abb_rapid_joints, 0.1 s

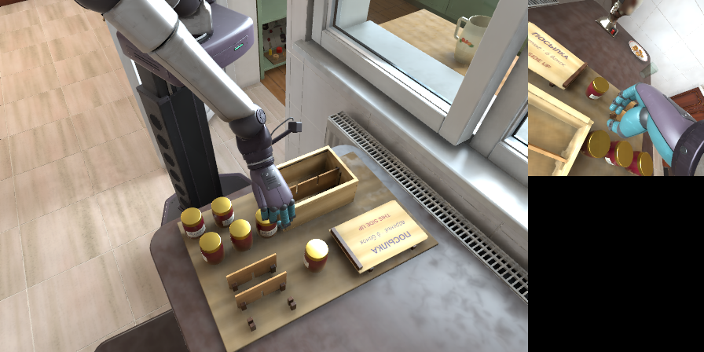R joints 52 65 36 118 27 -41 -52, 490 -135 133, 2 -3 -100, 93 -36 3, 17, tips 15 31 125, 23 63 125, 6 63 125, -10 40 66, -22 39 60. Torso joints 819. Base. Camera 792 -482 817, -46 46 -76, 74 68 -4
MoveAbsJ [51.5,64.7,35.7,118.0,26.7,-40.9,-52.0], vmax, fine, tool0;
g_MoveTo 17.4;
Set_thumb [14.9,30.6,124.5];
Set_index [23.2,62.8,125.3];
Set_middle [6.1,63.2,125.2];
Set_ring [-9.7,39.9,65.9];
Set_little [-21.6,38.7,59.6];
Set_torso [819.3];
Set_base [0.0,0.0,0.0];

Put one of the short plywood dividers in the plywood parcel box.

MoveAbsJ [55.6,64.4,32.9,110.1,26.0,-29.6,-55.7], vmax, fine, tool0;
g_MoveTo 17.5;
Set_thumb [14.8,30.3,124.7];
Set_index [23.2,62.8,125.4];
Set_middle [6.0,63.1,125.2];
Set_ring [-9.7,40.0,66.1];
Set_little [-21.4,38.7,59.6];
